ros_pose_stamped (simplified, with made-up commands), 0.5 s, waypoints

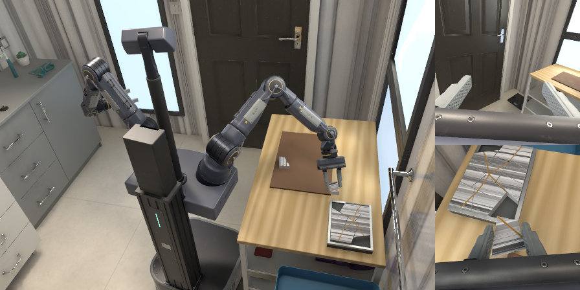R 194 -654 856, -56 -32 -76, -49 87 0, 43. L 275 414 1074, 83 -56 -7, -56 -83 3, 110. Base. Camera -982 -775 2060, 67 38 -64, 42 -90 -10
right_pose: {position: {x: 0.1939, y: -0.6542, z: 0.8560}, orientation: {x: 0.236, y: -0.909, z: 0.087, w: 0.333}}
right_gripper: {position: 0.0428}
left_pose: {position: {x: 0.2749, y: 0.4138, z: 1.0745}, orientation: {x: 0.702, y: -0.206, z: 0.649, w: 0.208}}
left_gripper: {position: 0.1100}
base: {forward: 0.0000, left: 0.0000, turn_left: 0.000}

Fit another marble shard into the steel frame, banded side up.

right_pose: {position: {x: 0.1506, y: -0.6791, z: 0.8546}, orientation: {x: 0.052, y: -0.938, z: 0.021, w: 0.342}}
right_gripper: {position: 0.0330}
left_pose: {position: {x: 0.2749, y: 0.4135, z: 1.0745}, orientation: {x: 0.702, y: -0.206, z: 0.649, w: 0.208}}
